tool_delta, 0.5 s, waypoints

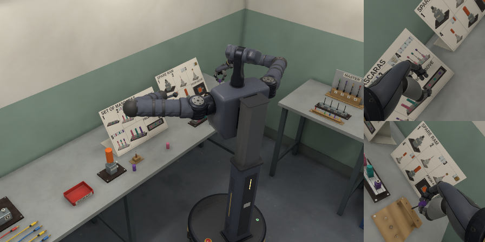R 276 1296 2275, 1 100 0, -95 0 31, 9, tips 15 35 123, 24 58 125, 5 58 125, -9 40 58, -21 41 53. L -151 1324 1889, 1 100 0, 45 0 -89, 31, tips 15 -24 125, 24 -70 125, 7 -70 125, -10 -41 66, -22 -39 60. Base. Camera 1494, 0 59 81, 100 0 0

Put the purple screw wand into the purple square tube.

R559512492500501413491t502515495i499492497m500494497r499502498l500501498 L500500501501500500500t499500500i500500500m500500500r500500499l500500500 B500500500
